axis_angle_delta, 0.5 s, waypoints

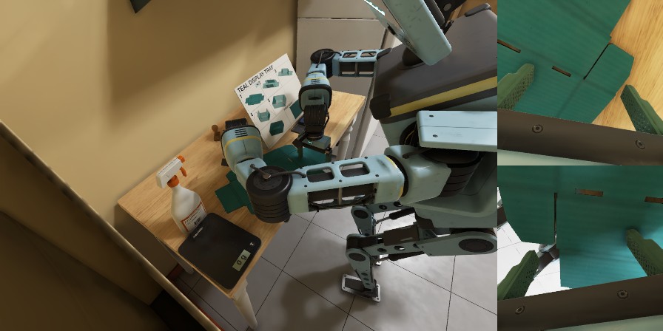R 349 -1 19, -6 2 -100, 95 -31 -7, 109. L 588 163 40, 8 -3 -100, 94 -33 9, 110. Base. Camera 247 677 658, 37 -62 -69, -90 -41 -12

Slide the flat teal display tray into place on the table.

right position: 0.1 -0.2 -0.3; rotation: 0.01 0.93 -0.36 0.7; gripper: 11.0
left position: 4.4 1.8 -2.1; rotation: -0.08 -0.20 -0.98 7.7
base: 0.0 0.0 0.0
